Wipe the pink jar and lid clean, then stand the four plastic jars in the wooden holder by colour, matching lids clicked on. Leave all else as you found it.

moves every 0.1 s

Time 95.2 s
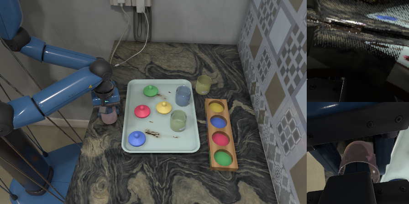C549 R456687392498600495597503526005e393628346 L457680390525524406597500526058e371629442

R507502498499499491500
R506502502504500492500
R505502505507500494500
R504502504505500497500
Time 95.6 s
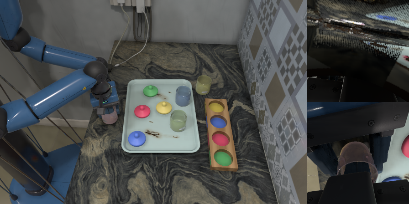C549 R458687393508600500596492526005e390629344 L457680390525524406597500526058e371629442

hold
hold
R499502504503500502500
R496502506506500506500
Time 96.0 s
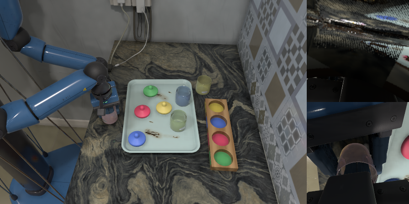C549 R457687394506600504596493526005e390629344 L457680390525524406597500526058e371629442

R493502504505500509500
R491502502501500510500
R492502498496500508500
R494502495493499506500
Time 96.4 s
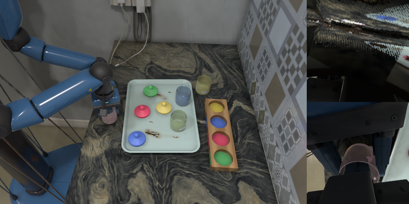C549 R455687393494600503597505526005e393629345 L456680390525524406597500526058e371629442

R498502493492499501500
R502502492492500496500
R505502494495500493500
R507502497498500491500
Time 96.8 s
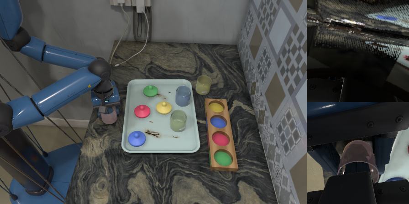C549 R456687392501600494597501526005e393628346 L457680390525524406597500526058e371629442

R506502501503500492500
R505502505507500494500
R502502507508500499500
R498502507507500504500
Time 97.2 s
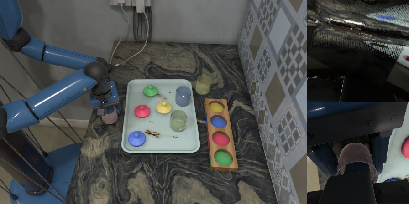C549 R457687393506600503596493526005e390629344 L457680390525524406597500526058e371629442

R494502505505500508500
R491502503503500509500
R492502499498500508500
R493502495493499507500
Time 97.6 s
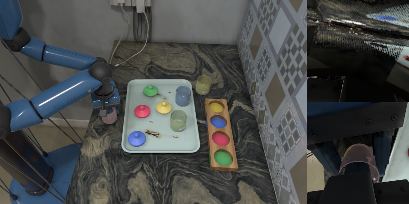C549 R455687394495600503597504526005e392629345 L456680390525524406597500526058e371629442

R497502493492499502500
R501502492492500497500
R505502494494500493500
R507502496496500491500
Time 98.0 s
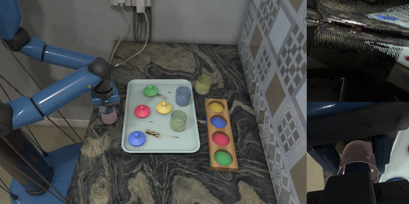C549 R456687392501600494597501526005e393628346 L457680390525524406597500526058e371629442

R506502500501500492500
R505502505506500495500
R502502507509500499500
R499502507509500503500
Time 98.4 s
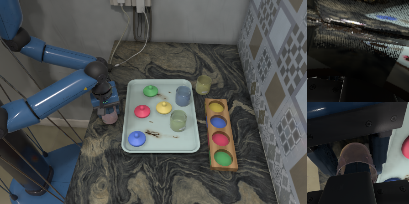C549 R457687393506600503596494525005e390629344 L457680390525524406597500526058e371629442

R494502506507500507500
R492502504504499509500
R492502499498499508500
R493502495493500506500
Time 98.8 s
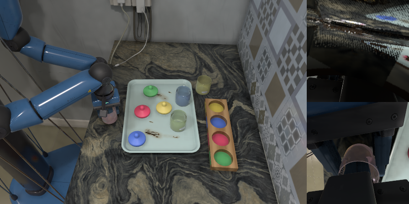C549 R455687394495600504596504526005e392629345 L457680390525524406597500526058e371629442

R497502494491500502500
R500502493491500498500
R504502493493500494500
R506502495496500492500
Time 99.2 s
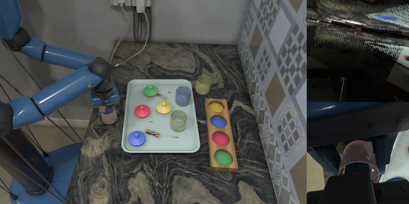C549 R456687392500600494597501526005e393628346 L457680390525524406597500526058e371629442

R506502499501500493500
R505503504506500494500
R503502507509500498500
R499502508509500502500
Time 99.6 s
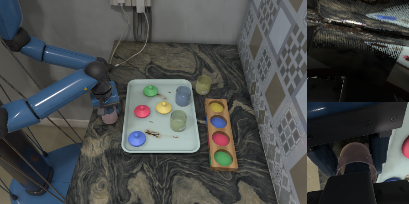C549 R457687393506600502597494525005e390629344 L457680390525524406597500526058e371629442

R495503506507499506500
R493502504505499508500
R492502500499500508500
R493502496494500507500
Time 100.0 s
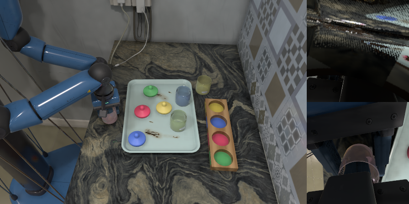C549 R455687394496600505597503526005e392629344 L457680390525524406597500526058e371629442

R496502494491500504500
R498502493491500500500
R499502494
R499502496498500500500
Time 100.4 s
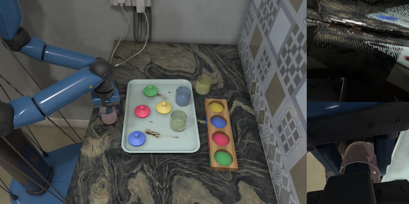C549 R455687392495600496597506526005e394628346 L456680390525524406597500526058e371629442

hold
hold
R499492497498485502500
R499482497498470503500
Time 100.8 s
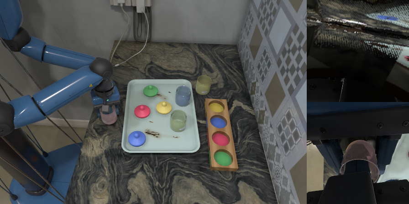C549 R455685392495600494591507540005e394628347 L456680390525524406597500526058e371629442

R499478498500464503500
R500480498501465502500
R500496498500477501500
R499513498499491501500
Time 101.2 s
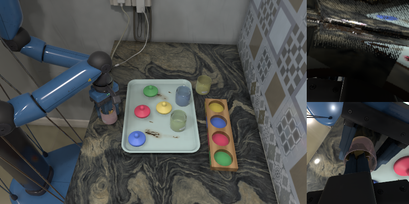C549 R455680392496600493568508573005e394628347 L457680390525524406597500526058e371629442

R499521498
R499520498499501501500
R499505499499504501500
R498488499500506500500
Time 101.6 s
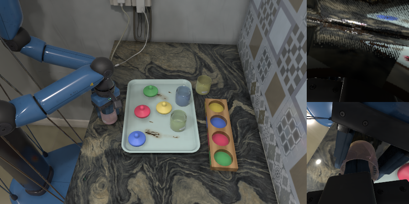C549 R455685392494600493570509571005e395628347 L457680390525524406597500526058e371629442

R498480499500506500500
R498482498500507500500
R499497499499507500500
R499513499499506501500
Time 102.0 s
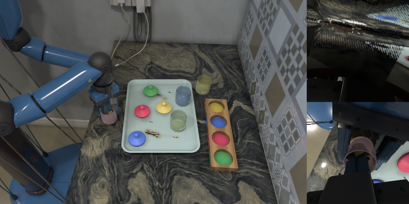C549 R455681392495600494577508563005e394628347 L456680390525524406597500525058e371629442

R499520499499505502500
R499519499499504501500
R500505498499500499500
R501491497499495497500
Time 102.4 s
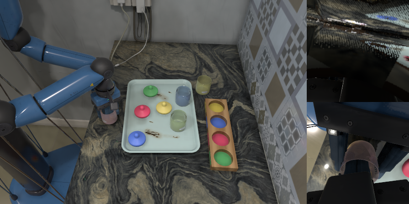C549 R455685392495600494579508561005e395628347 L457680390525524406597500526058e371629442

R502485497499491496500
R503486498499490496500
R502498498499493498500
R501510498498496499500
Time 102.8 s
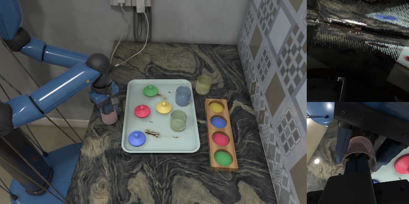C549 R456682391500600493572505570005e393628347 L457680390525524406597500526058e371629442

R500516498498499500500
R500515498499502500500
R501499499500505497500
R503481499501506495500
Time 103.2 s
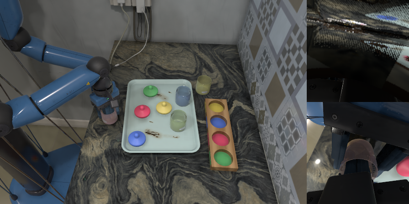C549 R457684391503600492575503566005e393628346 L457680390525524406597500526058e371629442

R503473500503504495500
R503475500503503496500
R502491500
R502507500500500499500
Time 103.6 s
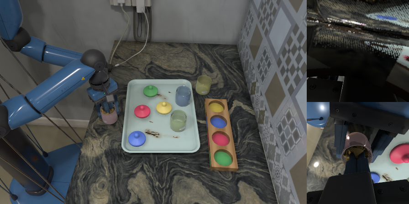C549 R457678392507600496577497563005e391629345 L457680390525524406597500526058e371629442

R501514500
R500513499500501499500
R500502499500504500500
R500491499500505500500
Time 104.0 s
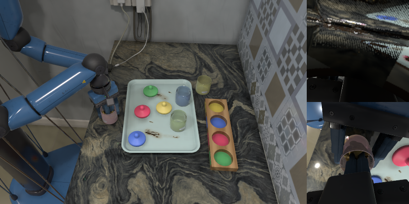C549 R458680392507600496580497560005e391629345 L457680390525524406597500526058e371629442

R500486499500506500500
R500486499500507500500
R500497499499507500500
R500509499499507500500
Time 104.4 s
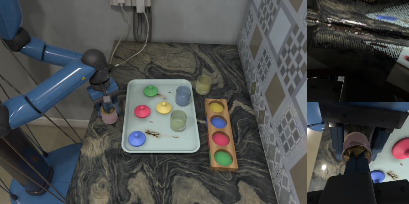C549 R457678392507600495585497552005e391629345 L457680390525524406597500526058e371629442

R500514499500506500500
R500513499500504499500
R500503499
R500491499500501500500
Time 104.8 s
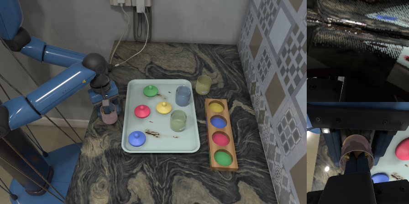C549 R457680391507600494588497548005e391629345 L457680390525524406597500526058e371629442

R500486499500499501500
R501487500500497501500
R501497500499496500500
R501508500499494499500
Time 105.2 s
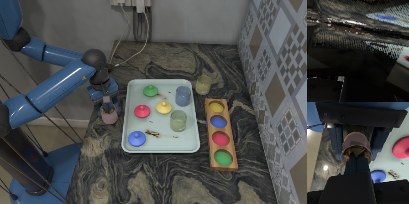C549 R458677392506600494585497552005e392629346 L457680390525524406597500526058e371629442

R500514500500493499500
R500513500500493500500
R501503500500493500500
R501491500500494500500
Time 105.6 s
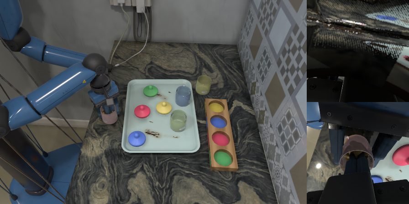C549 R458680392507600495579497561005e391629345 L457680390525524406597500526058e371629442

R500485500500495500500
R500486500500496500500
R500497499
R501509499500501500500
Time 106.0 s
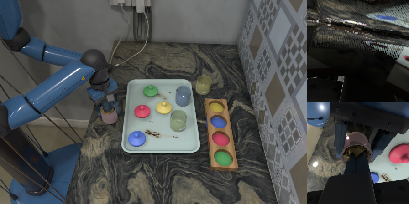C549 R458677392507600496577497564005e391629345 L457680390525524406597500526058e371629442

R500515499499503499500
R500514499499504499500
R500503499500505500500
R500490499501506500500
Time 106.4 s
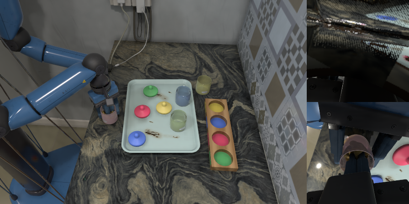C549 R458680392507600495581497558005e391629345 L457680390525524406597500526058e371629442

R500485499500507500500
R500486499500507500500
R500491499
hold
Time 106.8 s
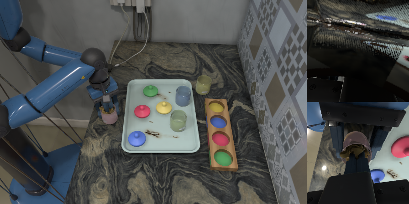C549 R457676392507600495585497552005e391629345 L457680390525524406597500526058e371629442

R500499500499501500500
hold
hold
R500506499500497500500
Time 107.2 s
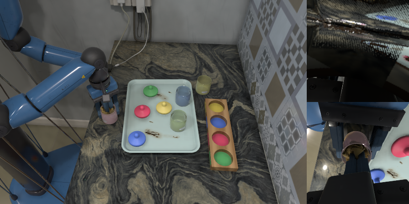C549 R458676392507600495585497552005e392629346 L457680390525524406597500526058e371629442

R501513499499494499500
R501516499499491499500
R501513499499490499500
R501503499499493499500
